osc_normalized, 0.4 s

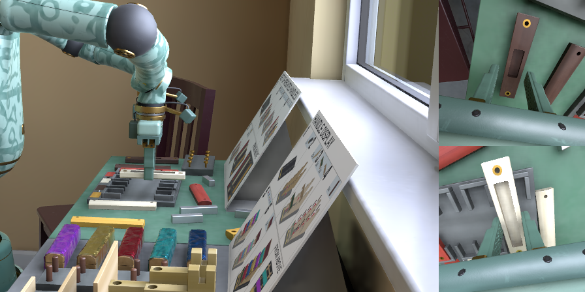R 427 -116 65, 0 0 -100, -19 -98 0, 29. L 470 242 46, 0 1 -100, -15 -99 -1, 40. Camera 235 -1672 460, 21 95 -21, 98 -21 4

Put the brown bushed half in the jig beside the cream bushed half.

[-0.014, 0.530, -0.032, -0.005, -0.009, -0.050, 1.00, 0.000, 0.000, 0.000, 0.000, 0.000, 0.000, 0.28]
